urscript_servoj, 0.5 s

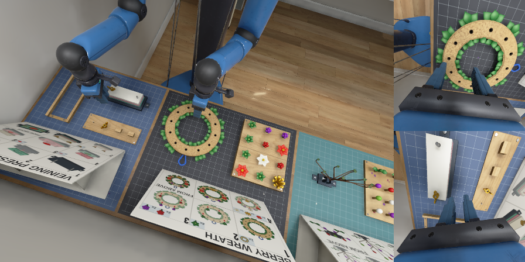R joints -9 17 91 0 -109 65, 528 -146 92, -1 0 -100, 83 56 -1, 22. L joints -4 -8 123 0 -115 -73, 368 193 98, 0 0 -100, 98 22 0, 60. Torso joints 722. Base. Camera 693 300 758, -33 -9 -94, -50 86 9
servoj([-0.1533, 0.2984, 1.5923, 0.0013, -1.8972, 1.1339]) # right
rq_move(195) # right
servoj([-0.0765, -0.1457, 2.1484, 0.0024, -2.0002, -1.2720]) # left
rq_move(93) # left
set_torso([0.722])
set_base([0.000, 0.000, 0.0000])

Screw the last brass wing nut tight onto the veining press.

servoj([-0.1861, 0.5372, 1.1568, 0.0086, -1.6967, 0.3712]) # right
set_base([0.000, 0.000, 0.0002])
